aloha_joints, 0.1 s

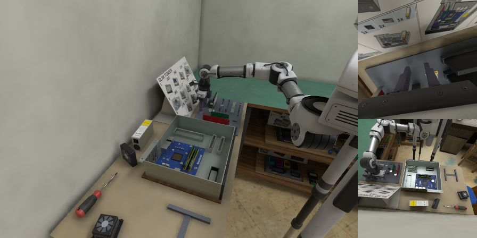R joints 57 103 -100 84 -76 81 6, 801 -159 35, 1 0 -100, 32 -95 0, 34. Torso joints 556. Base. Camera 228 666 623, 56 -61 -56, -73 -68 0
[0.996, 1.793, -1.746, 1.467, -1.334, 1.420, 0.112, 0.31, 0.556, 0.000, 0.000, 0.000]

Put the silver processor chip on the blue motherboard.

[0.999, 1.793, -1.745, 1.469, -1.335, 1.420, 0.103, 0.31, 0.556, 0.000, 0.000, 0.000]
